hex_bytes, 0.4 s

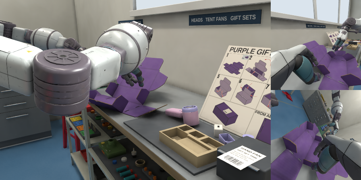R -10 251 1056, 33 89 31, -69 0 72, 30, tips 21 33 153, 30 83 154, 6 83 154. L -196 246 1298, 27 82 -51, -95 31 0, 32, tips 21 -31 153, 30 -83 154, 5 -84 154. Base. Camera 368, -1 26 97, 100 6 0

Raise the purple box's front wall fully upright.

800800800800800800BEC80080080080080080080080080086C79384C7215D0AD7C5880C7D47F780081E7FF801817800800800800
